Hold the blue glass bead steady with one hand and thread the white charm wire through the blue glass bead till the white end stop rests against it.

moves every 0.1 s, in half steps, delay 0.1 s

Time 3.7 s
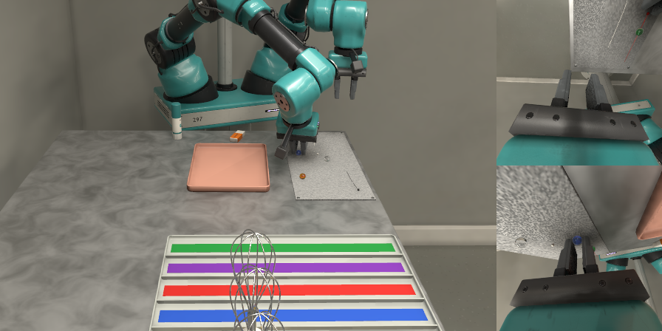C524 R532635585513587548403500526012 L563608611500600500401500512028

R498476500500498498500
R496470501499494492500
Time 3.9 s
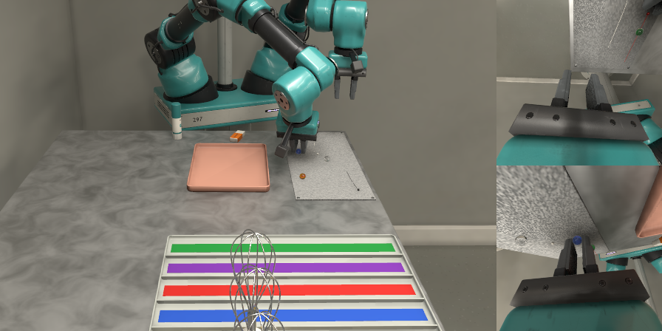C524 R532633585513587548403500526012 L563608611500600500401500512028

R493472503499490484500
R489476504498486475500
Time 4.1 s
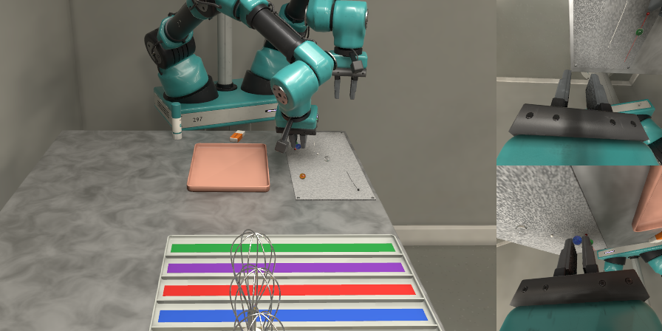C524 R532630586515586548403504523012 L563608611500600500401500512028

R485480505499484469500 L496504497
R485484505500482467500 L484518487
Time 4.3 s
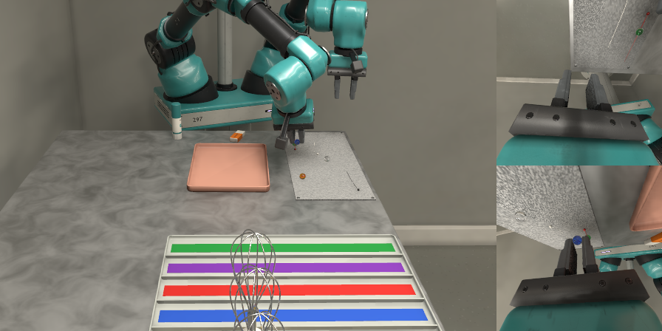C524 R530628586521585549403514517012 L563608611500600500401500512028

R485484505500482467500 L468534474
R486484508500482467500 L454550461
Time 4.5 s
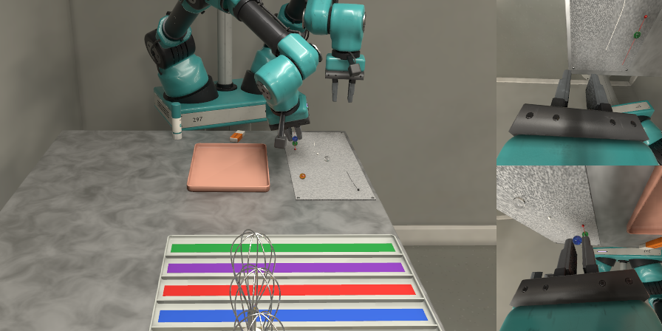C524 R529626587528582550404527510012 L560611609500600501401500512028

R485482505498480467500 L445560454498500500500
R485484505498480467500 L441562453
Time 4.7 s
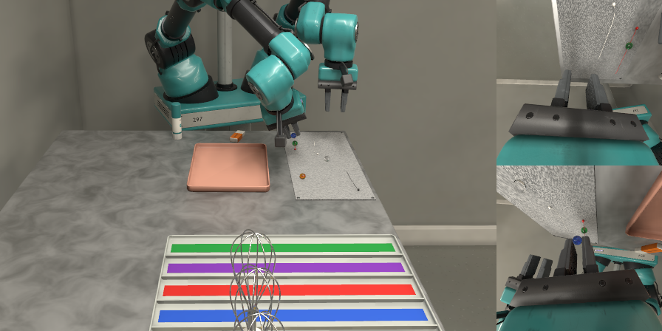C524 R527624588535578552408539503012 L555617605500600501401500512028

R484484507500482467500 L445558456
R483484505500482467500 L456548464
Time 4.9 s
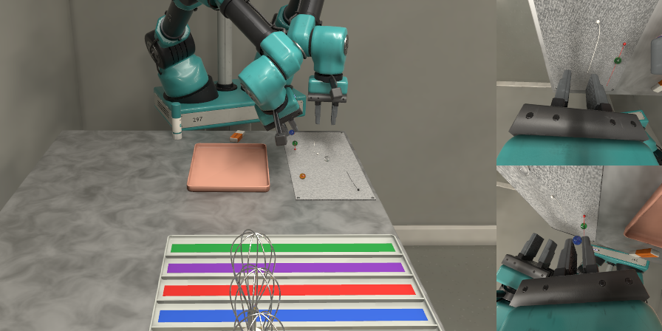C524 R526623589540574554413550496012 L548623600500600500401500512028

R485484505500482467500 L470534476
R484484507498482467500 L486518487
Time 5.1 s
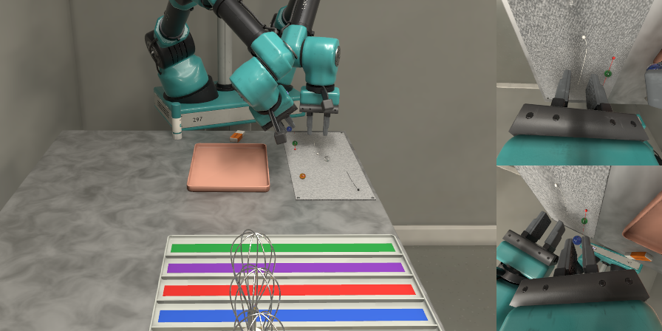C524 R524621589545569557421560490012 L544628596500600500401500512028

R483484507497480469500
R483482507499480469500
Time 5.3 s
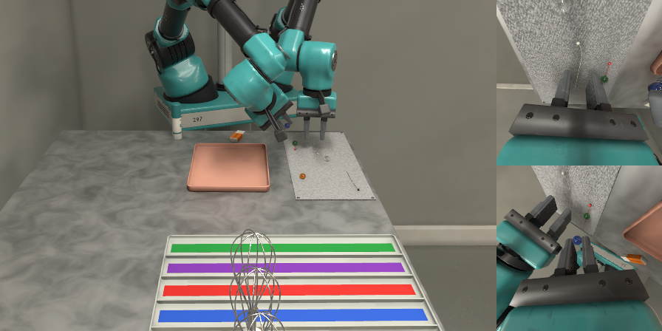C524 R522619590549564559430569484012 L543630595500600500401500512028

R484482507500482467500
R483482507500482467500
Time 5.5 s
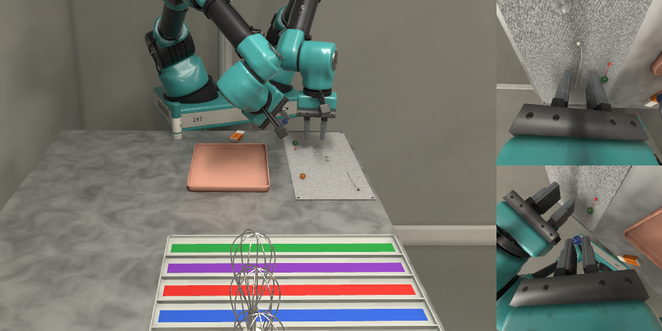C524 R520617591552558563440577479012 L543630595500600500401500512028

R484484507499482469500
R487488504498484475500
